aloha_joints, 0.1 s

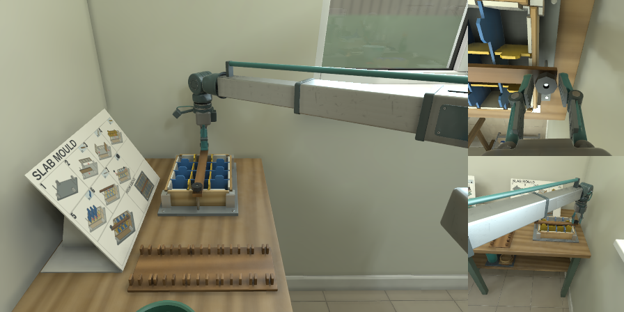R joints -49 86 261 261 0 -86 -47, 689 743 100, 0 0 -100, 99 12 0, 38. Torso joints 706. Base. Camera -334 623 567, 89 1 -45, 1 -100 1
[-0.860, 1.501, 0.261, 0.261, 0.004, -1.502, -0.828, 0.39, 0.706, 0.000, 0.000, 0.000]

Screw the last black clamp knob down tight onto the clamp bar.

[-0.860, 1.501, 0.261, 0.261, 0.007, -1.500, -1.122, 0.26, 0.706, 0.000, 0.000, 0.000]
